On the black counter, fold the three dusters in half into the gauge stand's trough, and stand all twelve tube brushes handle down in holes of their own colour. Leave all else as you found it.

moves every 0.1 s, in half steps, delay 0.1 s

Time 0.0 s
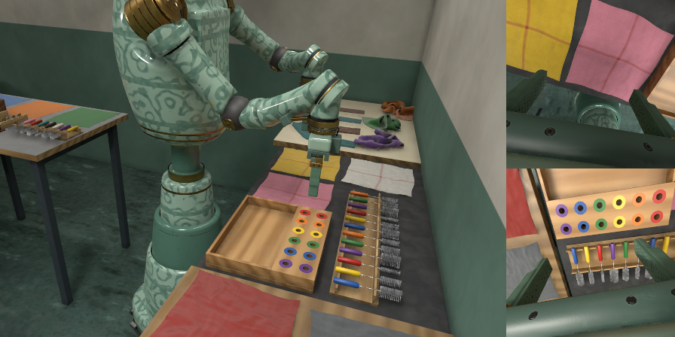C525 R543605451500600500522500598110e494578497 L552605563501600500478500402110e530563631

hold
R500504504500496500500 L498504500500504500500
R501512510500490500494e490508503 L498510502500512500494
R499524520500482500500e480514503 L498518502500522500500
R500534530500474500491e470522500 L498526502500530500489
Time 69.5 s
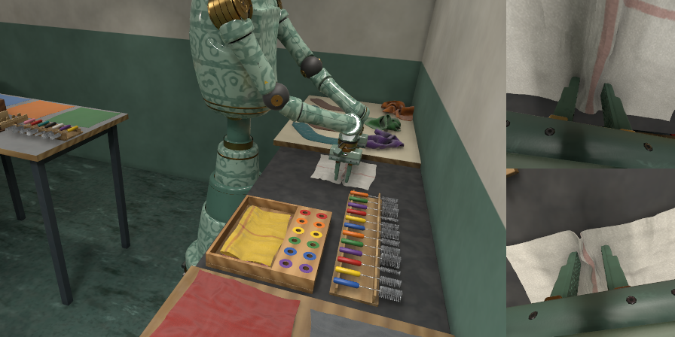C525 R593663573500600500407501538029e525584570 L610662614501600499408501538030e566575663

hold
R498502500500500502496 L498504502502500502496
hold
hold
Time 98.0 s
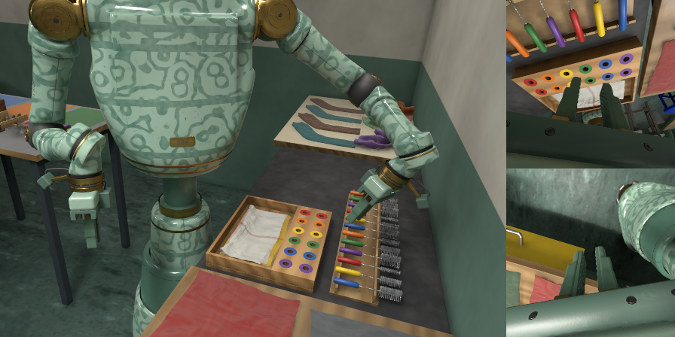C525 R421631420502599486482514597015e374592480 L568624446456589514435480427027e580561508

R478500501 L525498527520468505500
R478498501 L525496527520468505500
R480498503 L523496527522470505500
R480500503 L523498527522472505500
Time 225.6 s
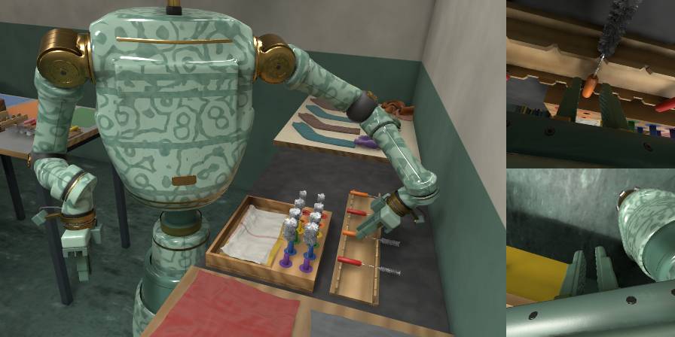C525 R413655420502599486482514597015e369613485 L583656475444581518469500405026e583577521

L500510500
hold
hold
hold
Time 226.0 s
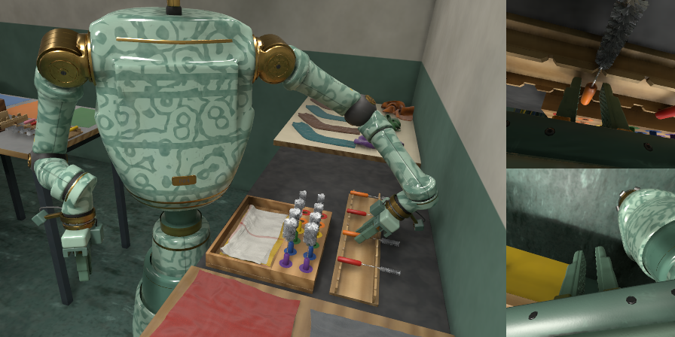C525 R413655420502599486482514597015e369613485 L583659475444581518469500405026e583579520

L500500500500500500495
hold
L500500500500500500495
hold
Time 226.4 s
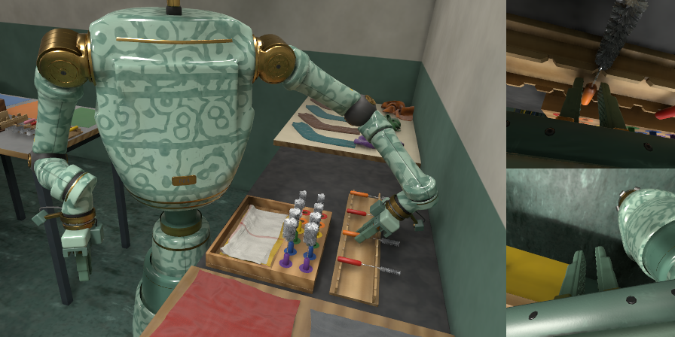C525 R413655420502599486482514597015e369613485 L583659475444581518469500405021e583579520

L500498502500500500495
hold
L500500500500500500496
hold
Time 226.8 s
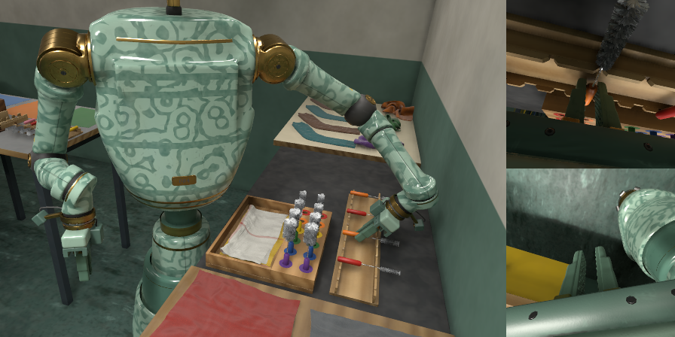C525 R413655420502599486482514597015e369613485 L583659475444581518469500405013e583579520

hold
hold
L500490500
L500482500
L500474500
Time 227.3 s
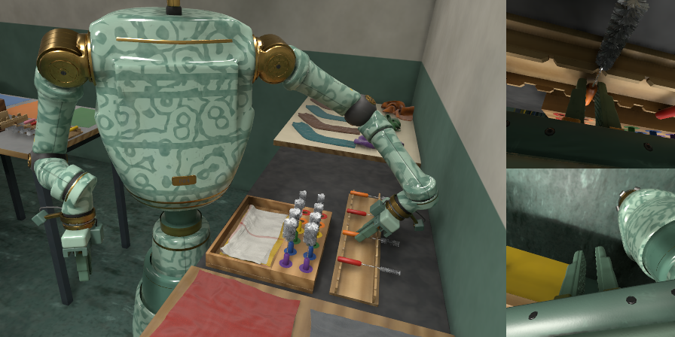C525 R413655420502599486482514597015e369613485 L583659475444581518469500405013e583578520

L498468500
L498468500
L500472500e505480510
L500476502496502500500
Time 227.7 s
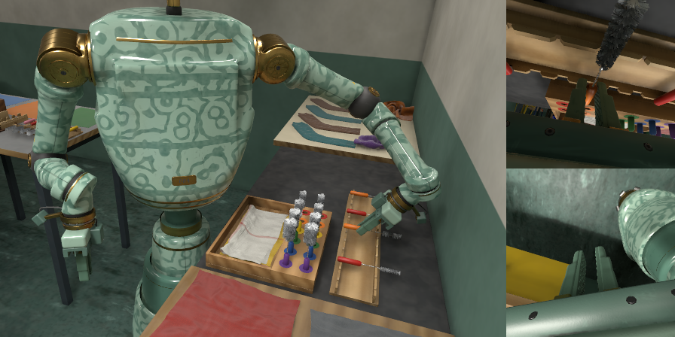C525 R413655420502599486482514597015e369613485 L583652475444581518469500405013e585573522

L500476504494504498500
L498478506492506496500
L498480506490508497500
L496480508486512497500
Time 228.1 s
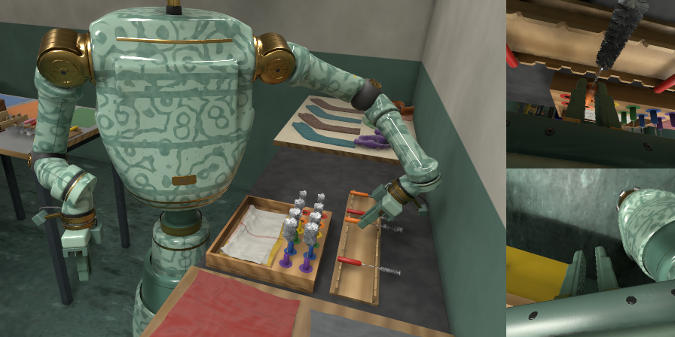C525 R413655420502599486482514597015e369613485 L583647476446582516467497406013e586567525

L496480508484514495500
L497482510482516493500
L497484510480518493500
L495484512477520491500
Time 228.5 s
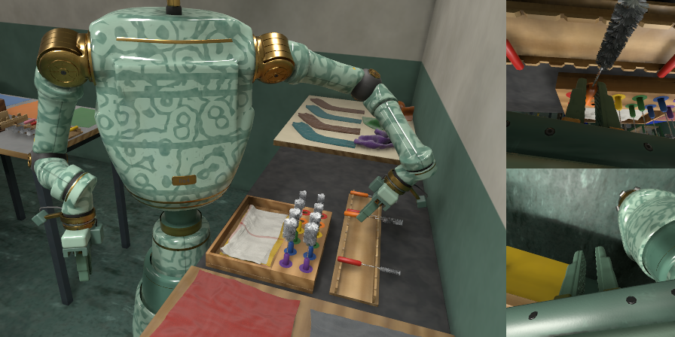C525 R413655420502599486482514597015e369613485 L583643477451586511457487411013e586562531

L495484512475520491500
L495484514474522491500
L495484512473522489500
L495486512473522489500
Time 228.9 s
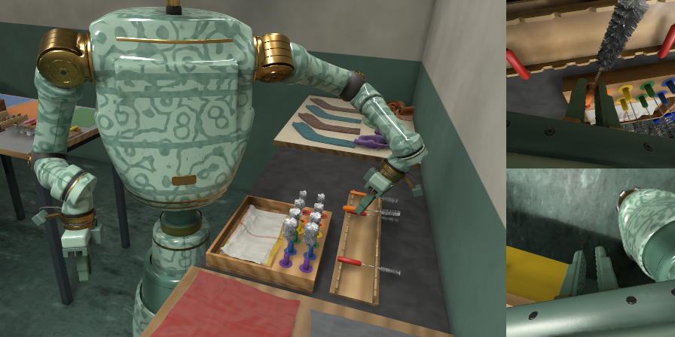C525 R413655420502599486482514597015e369613485 L582640480458591502443475422013e578567542

L493488512473524489500
L491490511471524490500
L490488509471524490500
L490490509471524490500
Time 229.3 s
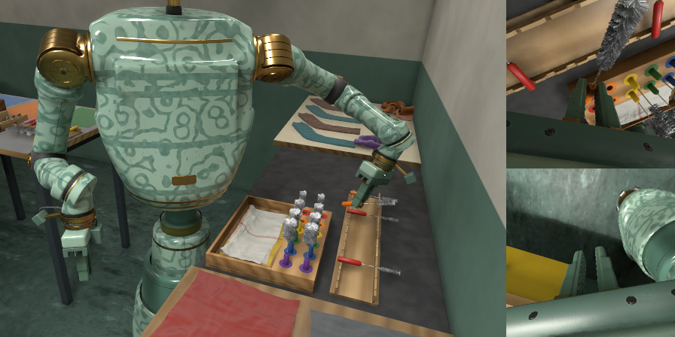C525 R413655420502599486482514597015e369613485 L580637483465593489428466439013e568573552

L490492509471524490500e441536527
L488492507474522491500e441536523
L486494505475522491500
L486496503475520491500
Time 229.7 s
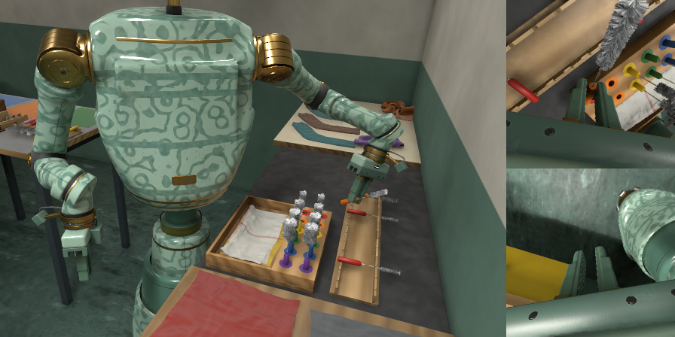C525 R413655420502599486482514597015e369613485 L578635484470592476417462460013e555580558

L486496503475520491500
L482498501477520491500
L478498501477518491500
L474498501475518491500
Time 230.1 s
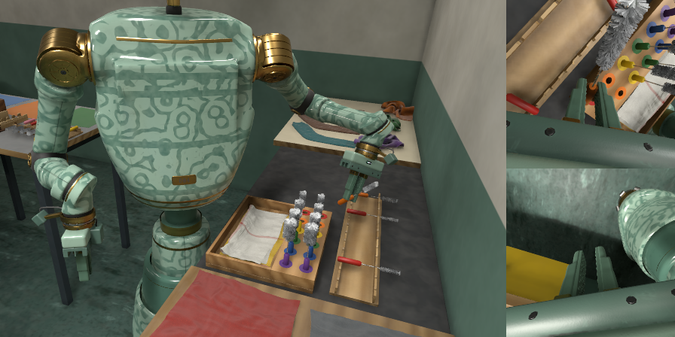C525 R413655420502599486482514597015e369613485 L575634485471589464409463480013e545585561

L468498502475520491500
L466498502475522491500
L462498500474522491500e436526497
L460498500474522491500e434526496
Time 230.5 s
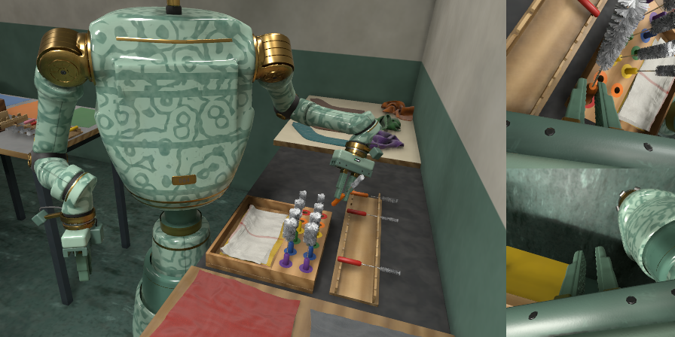C525 R413655420502599486482514597015e369613485 L569634485472584454406467498013e532590562

L458498502475522491500e436520495
L458498504475520491500
L458498502475520491500
L460498500477520491500
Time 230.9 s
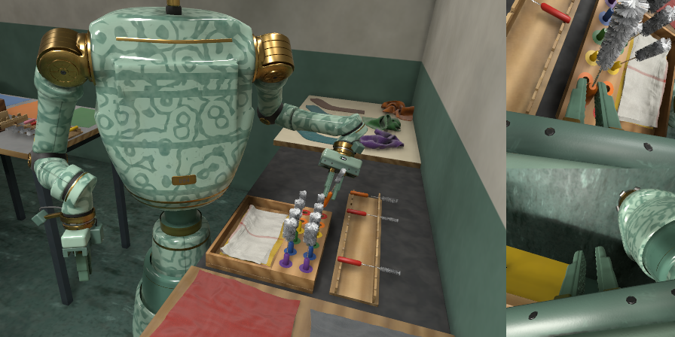C525 R413655420502599486482514597015e369613485 L560634485469575442405477521013e519594560

L460498500478518493500
L462500500480518493500
L466500502482516493500
L472500500484514495500
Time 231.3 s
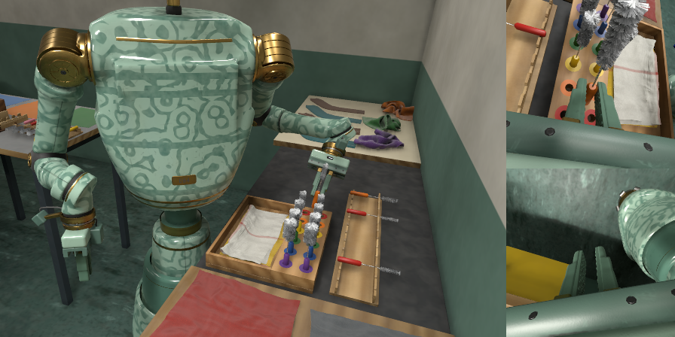C525 R413655420502599486482514597015e369613485 L552634485466568435407486535013e508596559

L476500497486512495500
L480504495488510497500
L484508495490508497500e483512485
L488516493492506498500e485516481
